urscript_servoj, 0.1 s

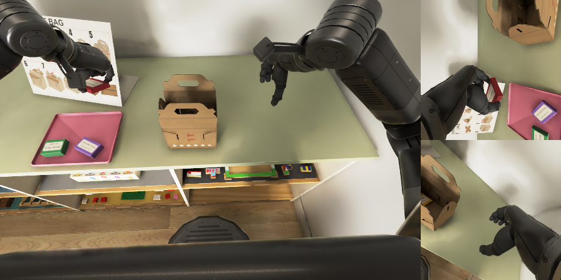R joints 62 43 -42 127 52 -105 54, 431 -171 1054, 0 0 -100, 100 10 0, 70, tips 15 4 124, 21 89 125, 4 90 125, -12 90 121, -27 92 108. L joints 78 61 -65 113 64 -83 -3, 485 302 1036, 13 47 -88, -73 64 23, 32, tips 15 -14 124, 15 -78 125, 6 -45 63, -10 -42 56, -22 -41 51. Torso joints 313. Base. Head -2 57. Camera 74 -2 1390, 52 -2 -85, -4 -100 0
servoj([1.0797, 0.7485, -0.7384, 2.2250, 0.9057, -1.8347, 0.9432]) # right
rq_move(69) # right
set_thumb([0.015, 0.004, 0.124]) # right
set_index([0.021, 0.089, 0.125]) # right
set_middle([0.004, 0.090, 0.125]) # right
set_ring([-0.012, 0.090, 0.121]) # right
set_little([-0.027, 0.092, 0.108]) # right
servoj([1.3636, 1.0576, -1.1333, 1.9690, 1.1232, -1.4409, -0.0594]) # left
rq_move(170) # left
set_thumb([0.015, -0.014, 0.124]) # left
set_index([0.015, -0.078, 0.125]) # left
set_middle([0.006, -0.045, 0.063]) # left
set_ring([-0.010, -0.042, 0.056]) # left
set_little([-0.022, -0.041, 0.051]) # left
set_torso([0.313])
set_base([0.000, 0.000, 0.0000])
set_head([-0.0399, 0.9931])

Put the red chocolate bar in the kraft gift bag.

set_thumb([0.015, 0.005, 0.124]) # right
set_index([0.021, 0.088, 0.125]) # right
set_ring([-0.012, 0.089, 0.121]) # right
servoj([1.4627, 0.9450, -1.0838, 1.8842, 1.3578, -1.5407, -0.2135]) # left
rq_move(210) # left
set_thumb([0.016, -0.028, 0.122]) # left
set_index([0.016, -0.064, 0.124]) # left
set_little([-0.021, -0.041, 0.051]) # left
set_base([0.000, 0.000, -0.0003])
